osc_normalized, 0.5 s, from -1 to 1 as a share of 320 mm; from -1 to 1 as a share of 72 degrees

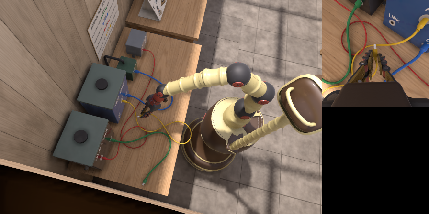R 586 263 107, 28 35 -89, 77 -64 -1, 13. Base. Camera 347 668 1454, 11 -35 -93, -90 -43 5

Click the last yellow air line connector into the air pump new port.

[0.120, -0.413, 0.008, 0.022, -0.021, -0.111, 1.00, 0.000, 0.000, 0.000]
